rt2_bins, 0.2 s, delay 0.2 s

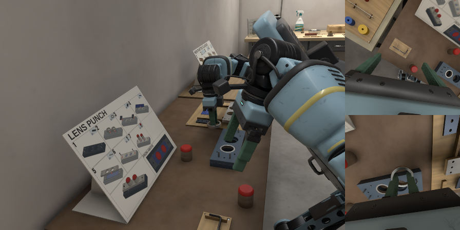R 433 -232 78, -8 2 -100, -34 -94 1, 23. L 449 255 246, 34 -1 -94, -1 -100 1, 110. Base. Camera 554 757 556, 4 -92 -40, -100 -2 -7

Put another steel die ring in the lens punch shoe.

0 110 142 117 129 130 128 198 128 128 128 128 128 128 0 128 128 128
